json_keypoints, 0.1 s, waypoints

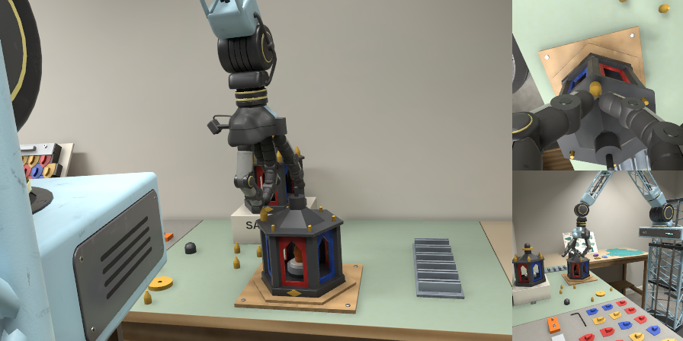R 710 -134 186, 4 -1 -100, 90 -43 5, 4, tips 0 -16 175, 30 108 170, 0 11 177, -30 102 173. Camera -205 -253 423, 97 13 -20, 12 -99 -8
{"arm": {"points": [704.2, -132.1, 305.6, 698.9, -128.8, 185.2, 720.1, -138.8, 186.2], "thumb": [0.0, -15.5, 175.4], "index": [30.3, 107.9, 170.3], "middle": [0.0, 11.3, 177.3], "ring": [-30.3, 101.8, 173.0]}}

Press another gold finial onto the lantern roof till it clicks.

{"arm": {"points": [717.7, -119.4, 308.7, 707.1, -112.4, 188.0, 738.5, -130.9, 189.7], "thumb": [0.0, -22.5, 175.4], "index": [30.3, 117.2, 163.6], "middle": [0.0, 19.4, 177.3], "ring": [-30.3, 115.7, 163.8]}}
